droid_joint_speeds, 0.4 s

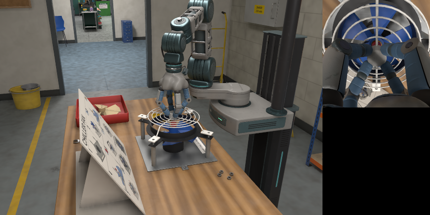R joints 18 -68 3 112 0 64 -41, 429 194 166, 0 0 -100, 0 100 0, 28, tips 0 -22 157, 24 0 157, 0 25 157, -23 0 157. Torso joints 597. Base. Camera 723 1159 597, -23 -90 -38, -97 25 -1

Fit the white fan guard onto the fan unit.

[0.00, 0.00, 0.03, 0.04, 0.00, -0.07, 0.00, 0.92, 0.000, 0.000, 0.000, 0.000, 0.000, 0.000, 0.000, 0.000, 0.000, 0.000, 0.000, 0.000, 0.000, 0.000, 0.000, 0.000]
